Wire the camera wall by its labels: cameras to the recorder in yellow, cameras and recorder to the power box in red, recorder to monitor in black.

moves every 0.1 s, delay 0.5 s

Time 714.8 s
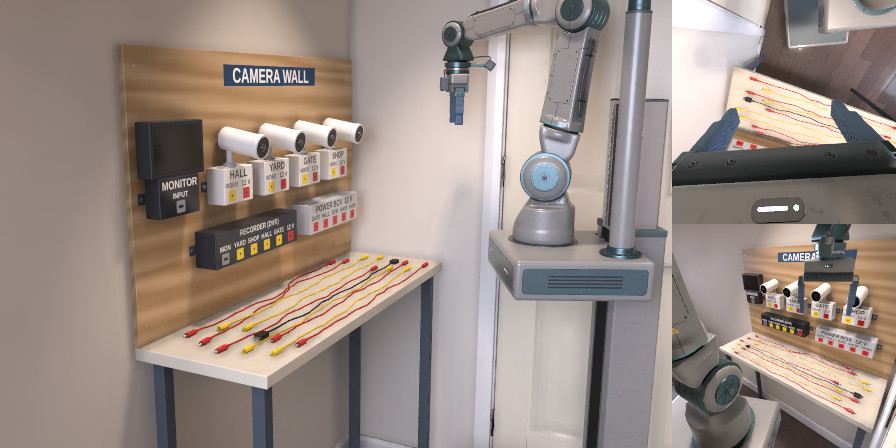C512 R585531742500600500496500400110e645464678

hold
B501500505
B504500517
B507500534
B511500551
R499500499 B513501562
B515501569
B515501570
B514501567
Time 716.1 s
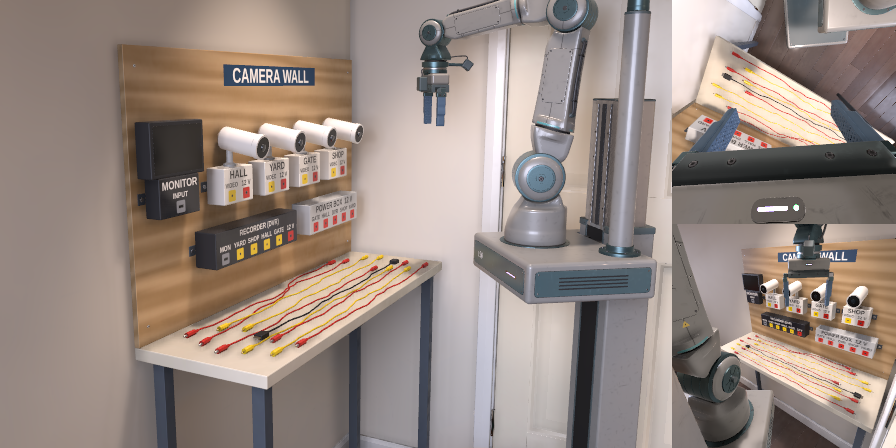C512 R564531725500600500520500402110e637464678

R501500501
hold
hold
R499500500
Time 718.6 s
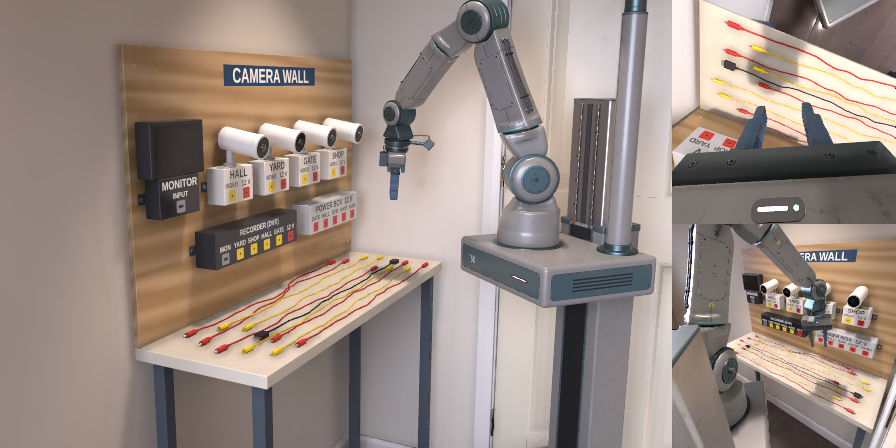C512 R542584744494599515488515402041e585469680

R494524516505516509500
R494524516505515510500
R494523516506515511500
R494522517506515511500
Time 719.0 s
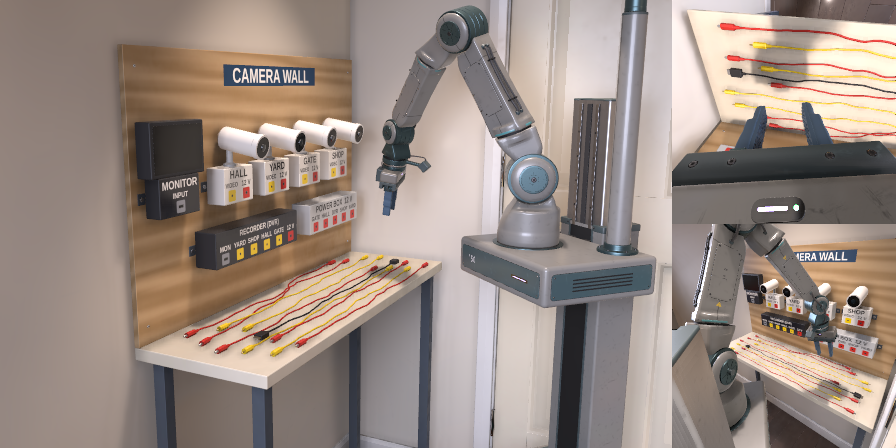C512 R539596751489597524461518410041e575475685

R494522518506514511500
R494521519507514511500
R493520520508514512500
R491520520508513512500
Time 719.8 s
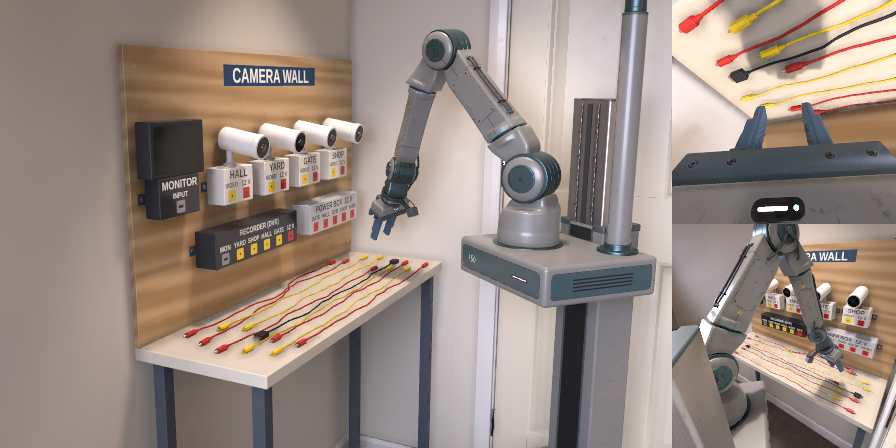C512 R534616767477585548421512440041e571486712

R475511520507510507500
R476508516505506505500
R484504509503503502500
hold
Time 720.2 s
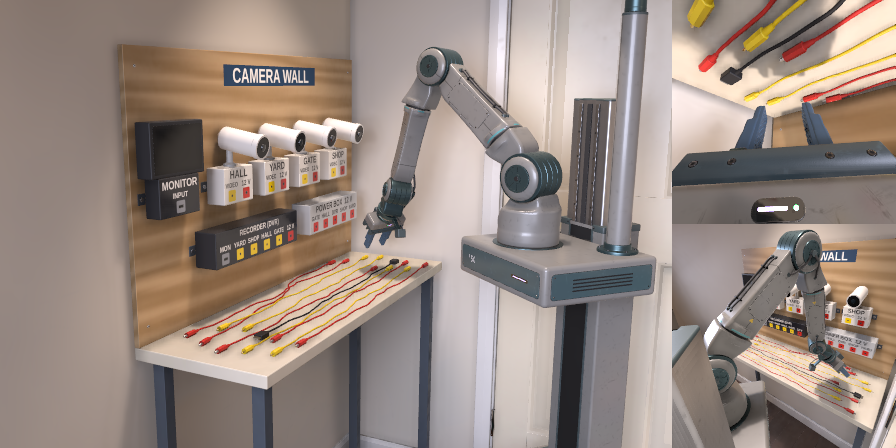C512 R529624777476574563409505459041e568497725

hold
hold
hold
hold
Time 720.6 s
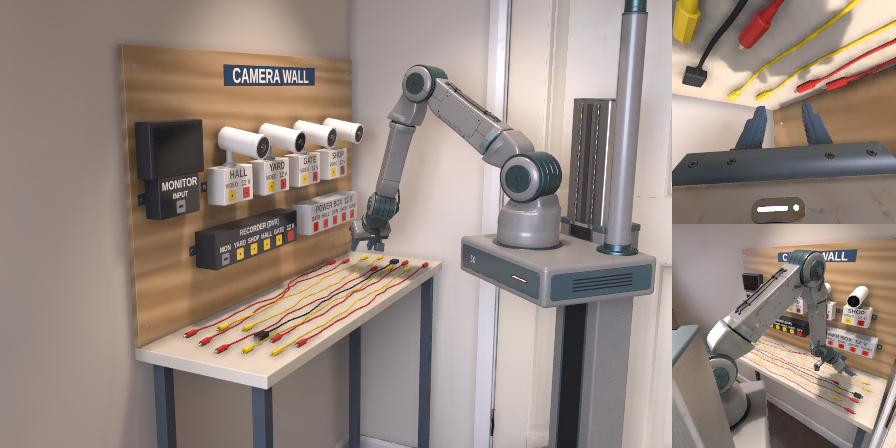C512 R520627784477567571405500470041e560506726

R486510505
R474520510
R476525509e485528507
R486523505
R495514503500500501500
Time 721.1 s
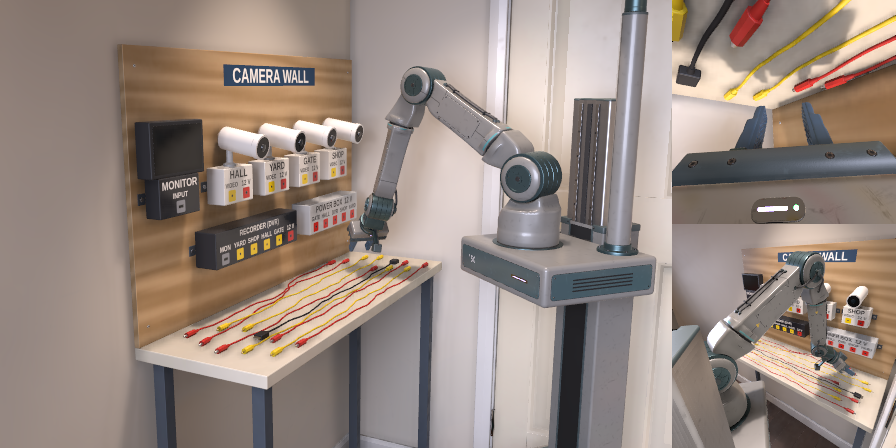C512 R520627784478567571405500470041e560506726

hold
R499500502
R498500504
R498500506
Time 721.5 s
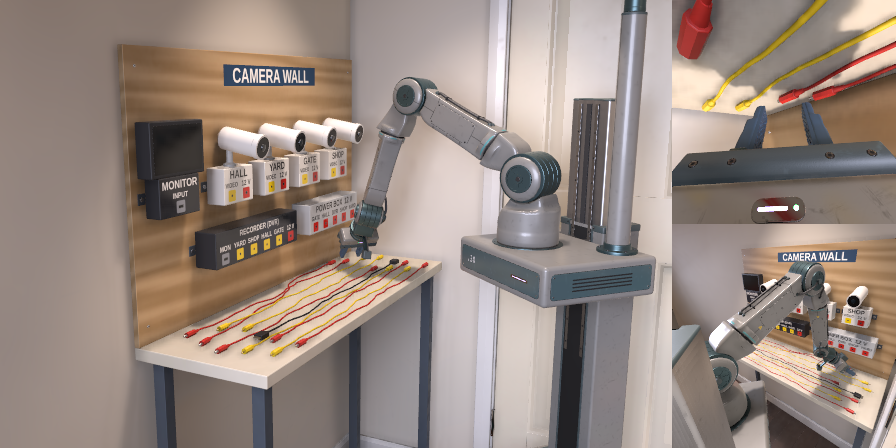C512 R511636787478567571405501470041e554517728

R499501505
R499500504
hold
hold
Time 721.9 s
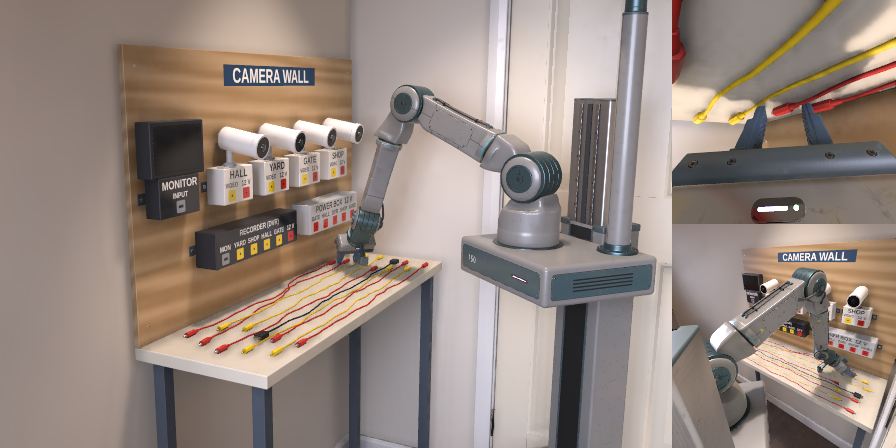C512 R510638788477567571405500470041e553518729

hold
R500501500500500500460
hold
hold
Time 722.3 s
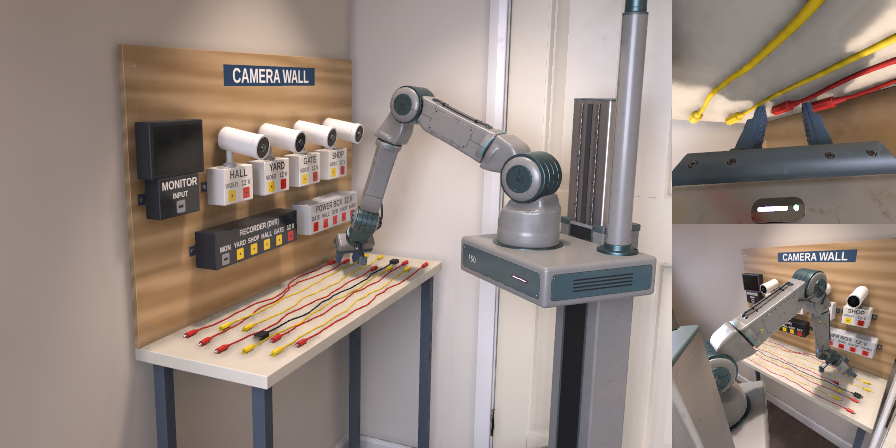C512 R510638790477567571405500470041e553518729

hold
hold
hold
R509488494
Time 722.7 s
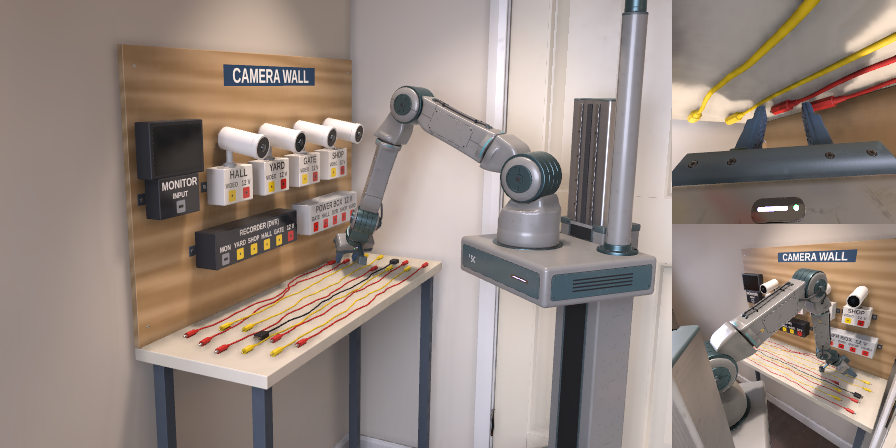C512 R510638790477567571405500470022e553519729

R519477487500498500500
R529474481500493500500
R534479475500488500500e534469507
R530478470500485500500
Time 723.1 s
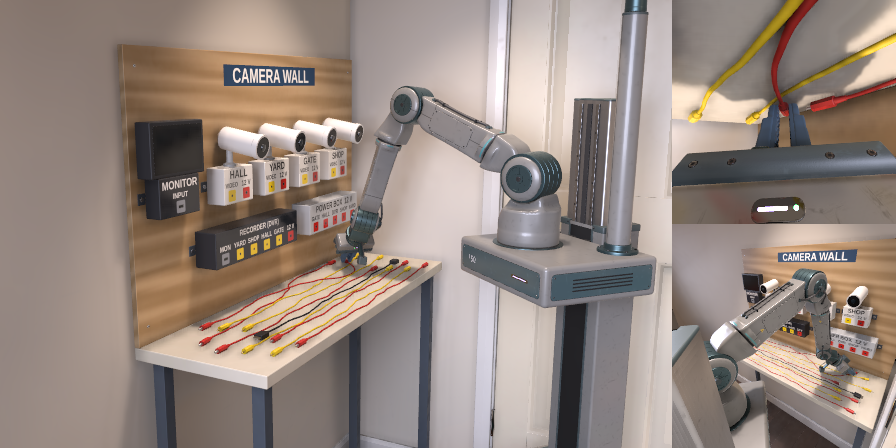C512 R510638790478567571405500470011e553519729

R522474465499484501500
R510472461499483500500
R501472459500482500500
R493474458500482500500
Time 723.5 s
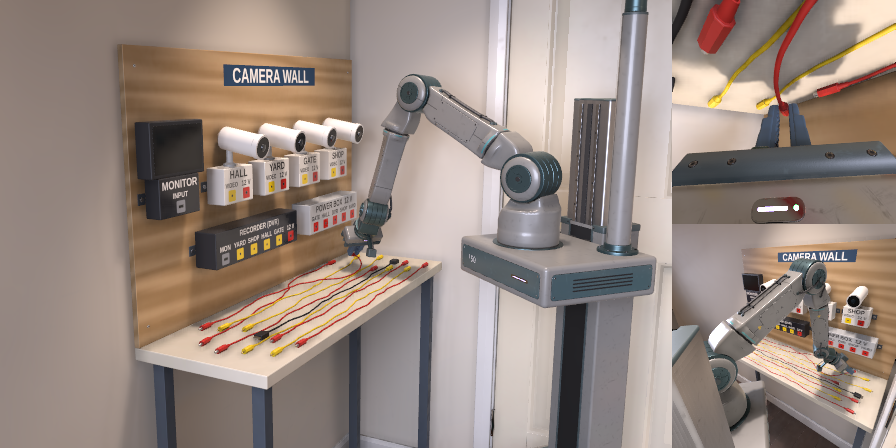C512 R519629784473567569407501463011e563506729

R486477457500482500500
R478480458500482500500e509483484
R471482460500483500500e506487486
R464484466500484500500e501491486
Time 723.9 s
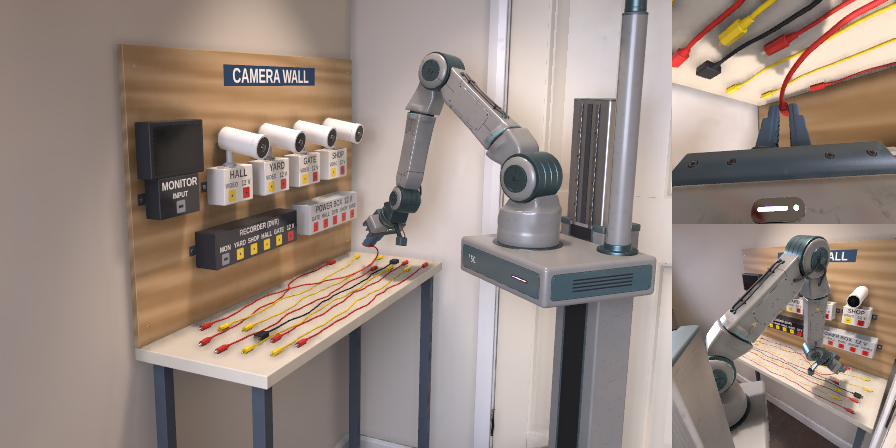C512 R527618769457567560419500442011e575493725

R459486471500485500500
R461489480499489500500
R467493488499493500500
R481496495500496501500
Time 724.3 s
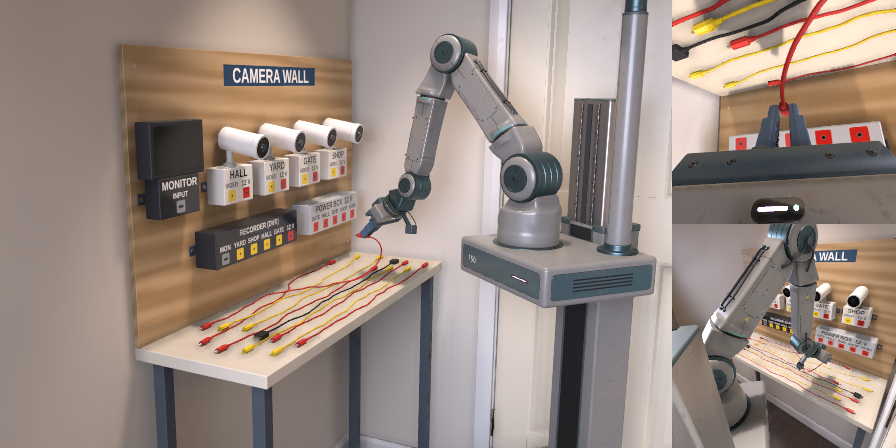C512 R520609750442567547437500422011e579485718

hold
hold
hold
hold
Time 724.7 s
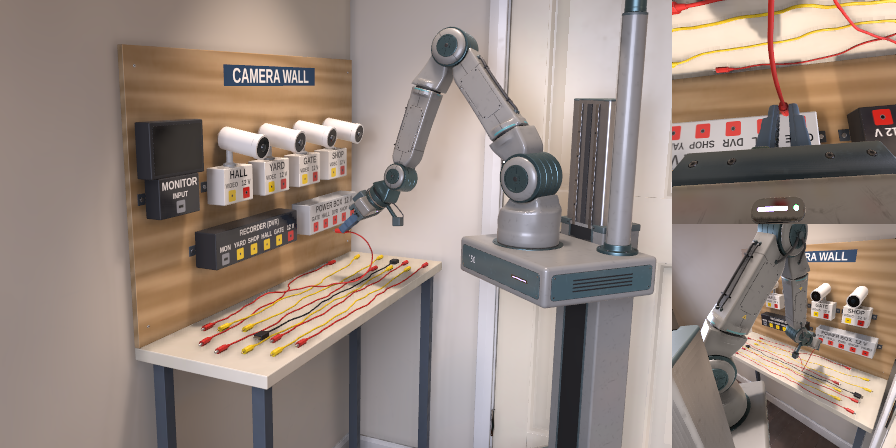C512 R504603739435567535453500412011e576483713

hold
R500500500
hold
hold
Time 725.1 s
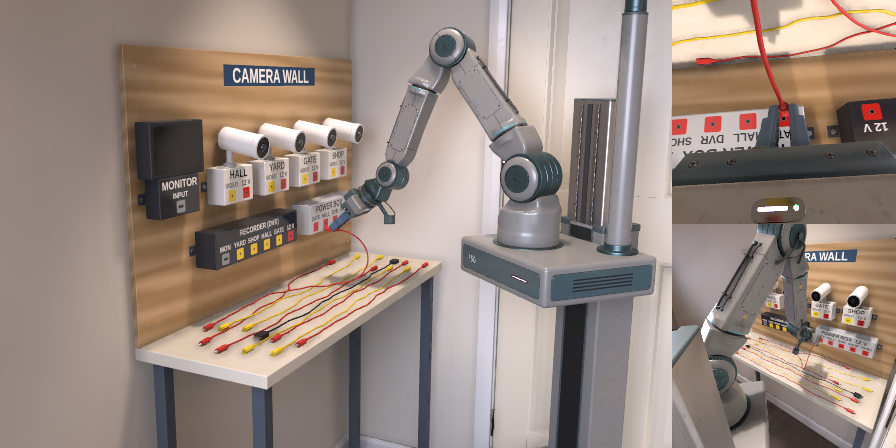C512 R501602739433567534455500411011e576484713

hold
R498499503500502500500
R495498506500503499500
R492498507500504499500
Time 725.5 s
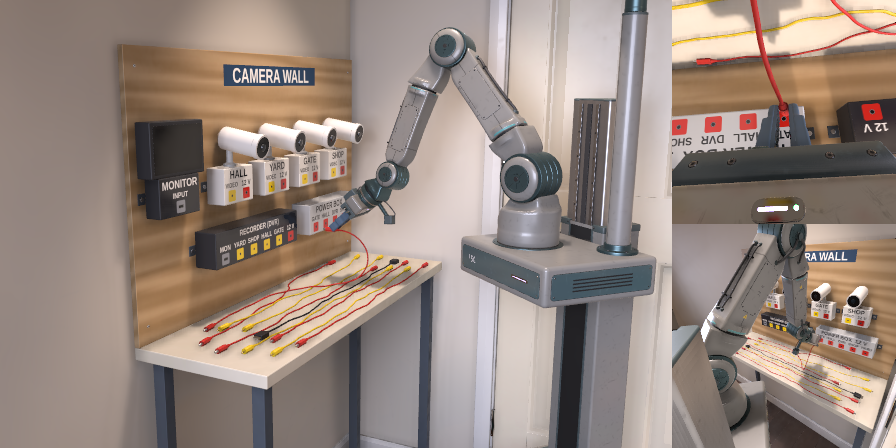C512 R501603739433567534455500411011e576484713

R491499506500504500500
R492500505
R493500505500501500500
R492500504
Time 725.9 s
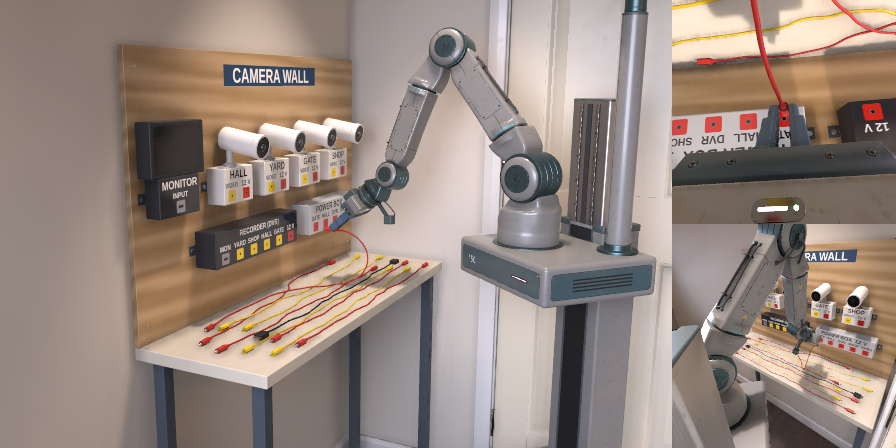C512 R500602740434567535453500412011e575484712

R491500504
R490499505
R488498506
R489498506
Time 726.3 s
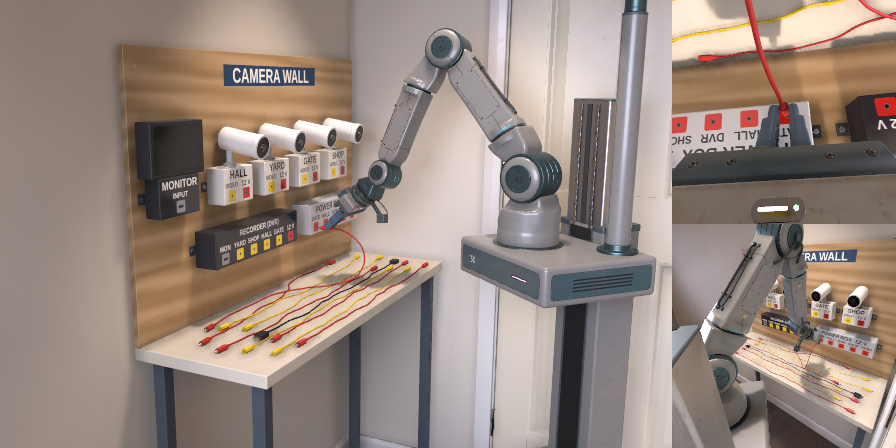C512 R496602742436567537449500414011e573485711

hold
hold
R497499502
R500500500
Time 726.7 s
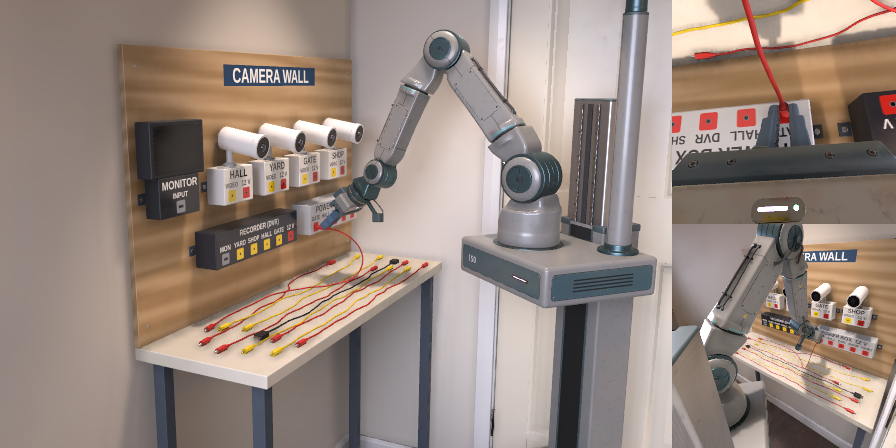C512 R494602743437568537449500414011e571485711

R501500499
hold
hold
R501500499500500500510
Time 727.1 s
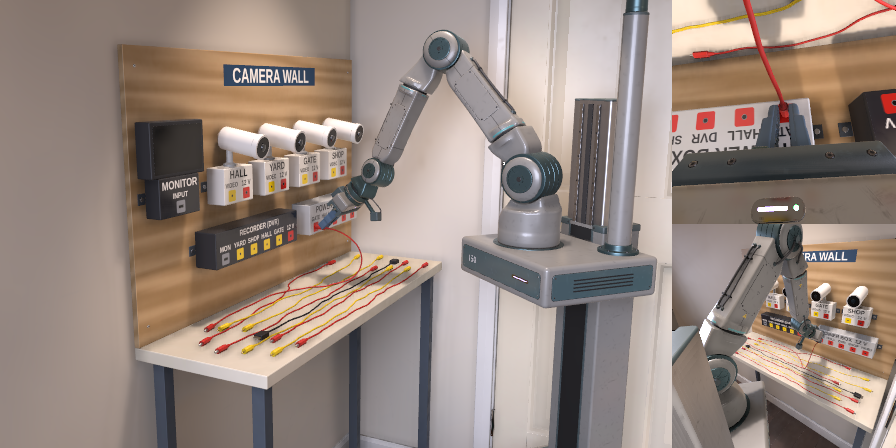C512 R493602743437568537449500414011e571485711

R501500499500500500509
hold
hold
hold
hold
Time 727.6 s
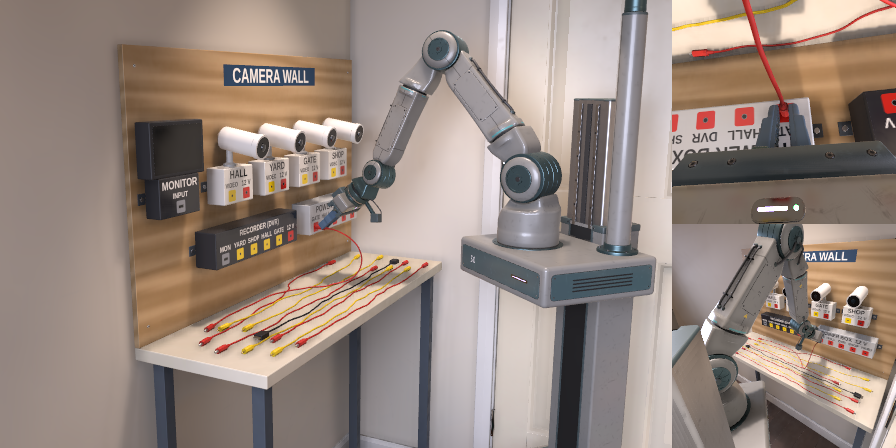C512 R493602743436567538449500414011e571485711

R517495495500500500518
R534492493500501500500
R540497510501506501500
R536509532501512501500e508503515
R533516546501516501500e502510521
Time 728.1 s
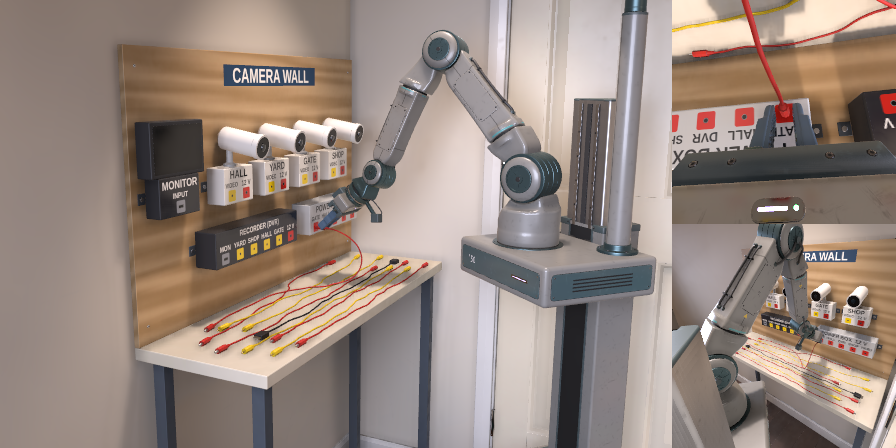C512 R494602743436567538449500414020e571485711

R532517548502518501500e497513520
R528519546502519501500
R520525544502520501500
R505534538502520501500
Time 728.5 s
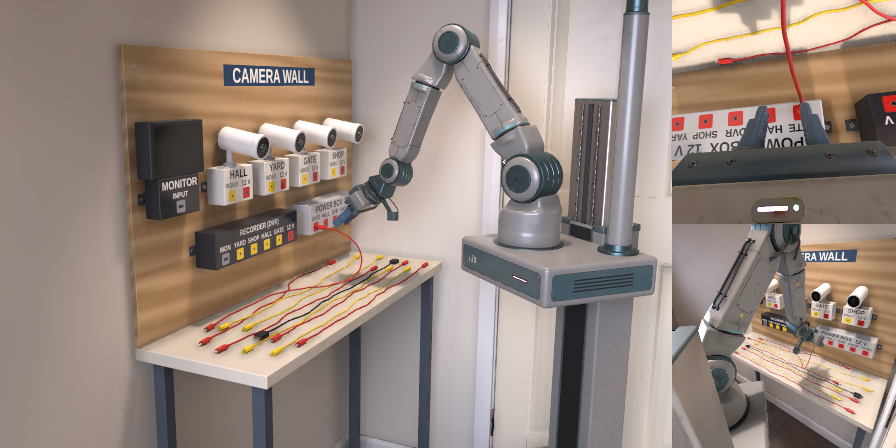C512 R508602748439566544442500419038e578482713

R489540529502519501500
R475541520502518501500e456546507
R467537514502517501500e457545499
R464528507502513501500e463537493
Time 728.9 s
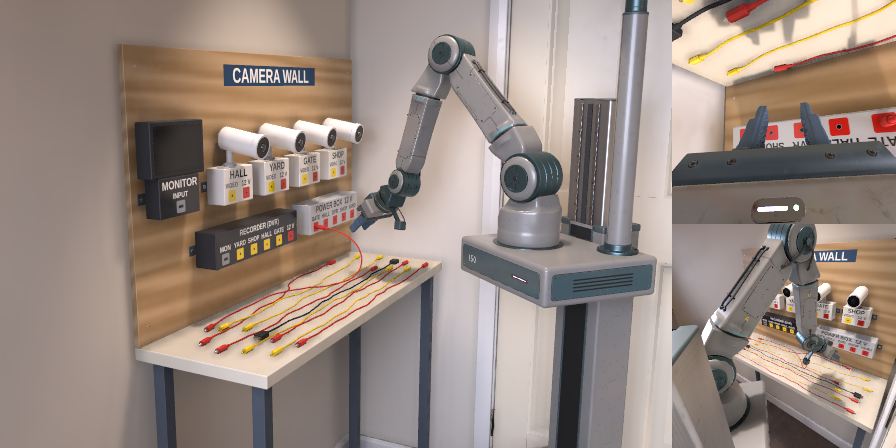C512 R520611768453564560422501438038e574490722

R465518502501507501500
R478508499500503500500
R492502499500501500500
hold
